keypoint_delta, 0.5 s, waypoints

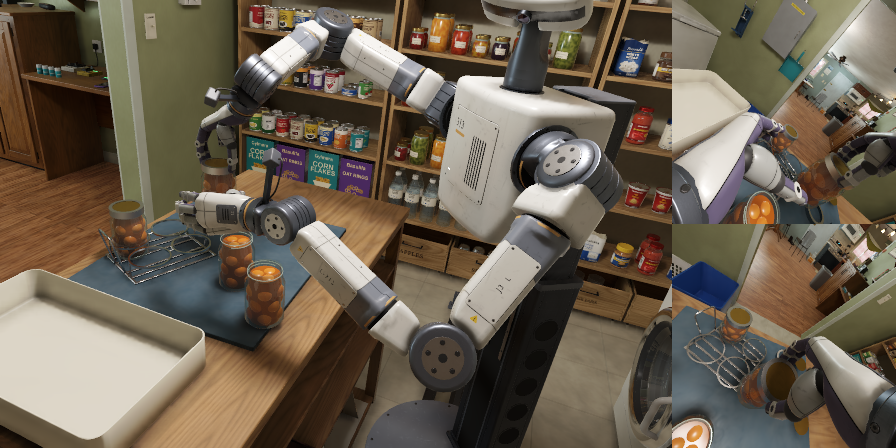R -229 375 1001, 0 100 0, -81 0 58, 65, tips 15 7 125, 24 87 125, 6 87 125, -10 43 56, -22 42 51. L -210 393 858, -31 26 92, 95 0 32, 95, tips 15 9 124, 21 -101 126, 4 -102 126, -13 -103 122, -28 -101 104. Base. Camera 623, 4 45 89, 100 -8 0

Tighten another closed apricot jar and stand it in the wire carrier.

R434474499496501527501500473t501525497i498488500m500487498r500500500l501499500 L419509581518499495521498517t500500500i500499500m500500500r500500500l500500500
